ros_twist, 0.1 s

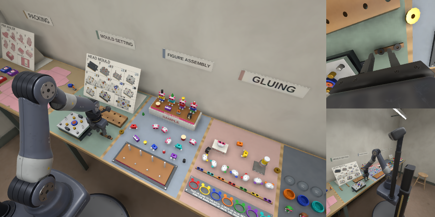R 463 75 834, 0 0 -100, -2 -100 0, 40. Base. Camera 48 -525 1736, 61 29 -74, 43 -90 0

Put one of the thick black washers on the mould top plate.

twist: {linear: {x: -0.001, y: -0.001, z: -0.043}, angular: {x: 0.00, y: 0.00, z: 0.00}}
gripper: {position: 0.040}
cmd_vel: {linear: {x: 0.000, y: 0.000}, angular: {z: 0.00}}
